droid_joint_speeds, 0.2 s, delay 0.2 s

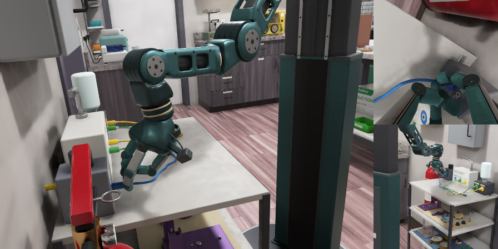R joints 2 37 57 4 -102 27, 625 -40 40, 45 -24 -86, 76 -41 51, 17, tips 0 30 106, 9 5 147, -9 5 147. Torso joints 752. Base. Camera 896 449 350, -63 -71 -33, -73 68 -7

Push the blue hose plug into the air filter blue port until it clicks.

[0.00, 0.01, -0.02, 0.00, 0.01, 0.00, 0.81, 0.000, -0.005, -0.017, 0.025, 0.015, 0.005, -0.020, 0.010, 0.000, 0.000, -0.001, 0.000, 0.00]
